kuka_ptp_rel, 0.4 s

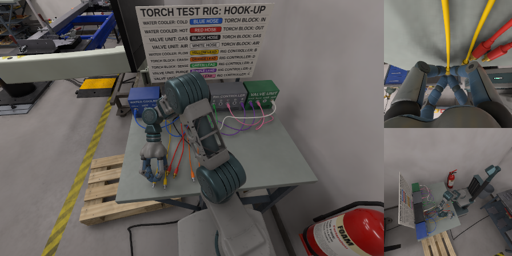R joints -17 -10 36 111 -55 62 -148, 319 284 40, -70 7 -71, -58 -64 51, 8, tips 0 -19 155, 19 0 156, 0 9 151, -10 0 152. Torso joints 578. Base. Head -6 49. Camera 18 156 687, 66 -7 -75, -10 -100 0

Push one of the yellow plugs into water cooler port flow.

PTP_REL {A1 -5.82, A2 7.08, A3 -14.47, A4 1.07, A5 6.34, A6 4.57, A7 21.84}
GRIP(0.0)
SET_thumb({thumb_x 0.0, thumb_y 7.1, thumb_z -5.4})
SET_index({index_x -11.3, index_y 0.0, index_z -8.8})
SET_middle({middle_x 0.0, middle_y -10.0, middle_z -8.3})
SET_ring({ring_x 10.6, ring_y 0.0, ring_z -8.5})
SET_torso({t1 0.8})
